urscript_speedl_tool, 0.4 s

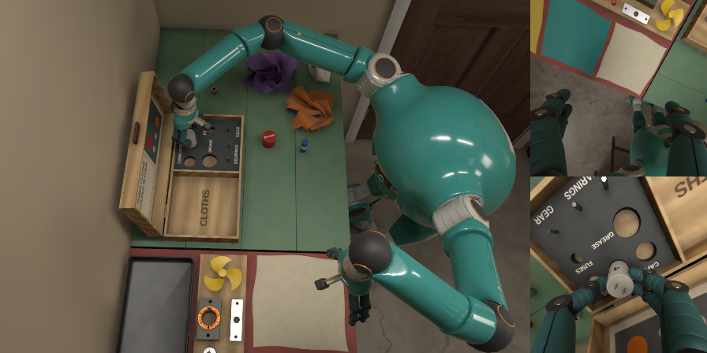R -174 1287 759, -1 100 1, -52 0 -86, 26, tips 0 -22 145, 12 21 146, -12 22 146. L 208 1031 248, 0 100 0, -32 0 95, 126, tips 0 75 145, 12 -74 147, -12 -74 147. Base. Camera 2126, 4 90 44, 100 -4 0

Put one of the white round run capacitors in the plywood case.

speedl(in_tool([0.001, 0.001, 0.026, 0.00, 0.00, 0.00]), a=5) # right
rq_move(232) # right
set_thumb([0.000, 0.000, 0.000]) # right
set_index([0.000, 0.000, 0.000]) # right
set_middle([0.000, 0.000, 0.000]) # right
speedl(in_tool([0.000, 0.000, 0.000, 0.00, 0.00, 0.00]), a=5) # left
rq_move(0) # left
set_thumb([0.000, 0.000, 0.000]) # left
set_index([0.000, 0.000, 0.000]) # left
set_middle([0.000, 0.000, 0.000]) # left
set_base([0.000, 0.000, 0.000])
